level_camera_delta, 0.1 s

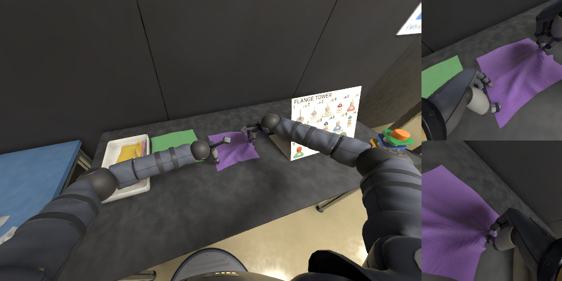R 217 547 535, 9 100 1, -20 1 98, 0, tips 16 39 123, 17 54 124, 7 45 63, -10 43 56, -22 41 51. L 32 564 430, 38 92 0, 17 -6 -98, 27, tips 15 -18 124, 15 -76 125, 6 -44 74, -10 -40 66, -21 -39 59. Base. Head -8 46. Camera 580, 0 72 70, 100 0 0

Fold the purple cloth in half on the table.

R500500501t502516494i502485493m500500500r500500500l500500500 L499503504499500500501t500500500i499499500m500500499r500500500l500499500 B500500500
